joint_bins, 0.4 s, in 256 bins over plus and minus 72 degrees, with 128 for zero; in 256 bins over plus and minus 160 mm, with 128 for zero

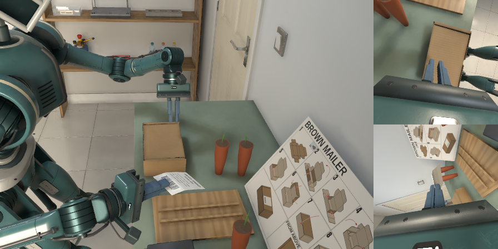R joints -42 59 42 123 118 -29 40, 431 -361 1052, 84 52 -18, -15 -10 -98, 0. L joints 61 18 -46 89 73 -99 145, 499 26 986, 0 -43 -90, -100 1 0, 10. Torso joints 397. Base. Camera 381 -936 1609, 14 82 -55, 99 -14 5

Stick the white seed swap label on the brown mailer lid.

164 148 76 128 136 145 120 0 128 128 128 128 128 128 128 24 128 128 128 128
